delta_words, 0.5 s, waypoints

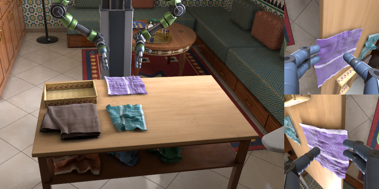R -202 953 1925, 27 76 -60, -15 64 75, 45, tips 0 -31 146, 12 31 147, -12 30 147. L 27 952 1969, -3 76 -65, 15 -64 -75, 45, tips 0 32 146, 12 -30 147, -12 -31 147. Base. Camera 1036, 3 52 85, 100 -5 0

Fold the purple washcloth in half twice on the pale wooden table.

R down 45 near 1t500500500i500500500m500500500 L left 3 down 45 near 3 tipaway 0 close 1t500500500i500500500m500501500 B500500500
